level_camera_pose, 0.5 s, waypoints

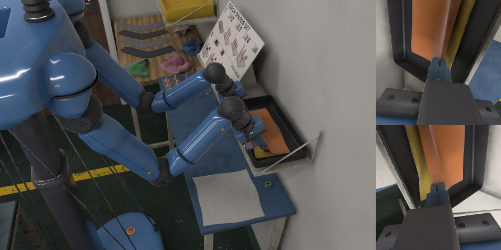R 224 850 817, 52 84 12, 82 -54 18, 2. L 184 852 1011, 52 85 11, -83 53 -19, 2. Base. Camera 1196, -3 68 74, 100 4 0
R556713454552584512582446518002 L546713503552585511417553481002 B500500500

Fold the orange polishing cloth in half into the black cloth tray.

R555713454552585511583447518002 L546714503551585512417552481002
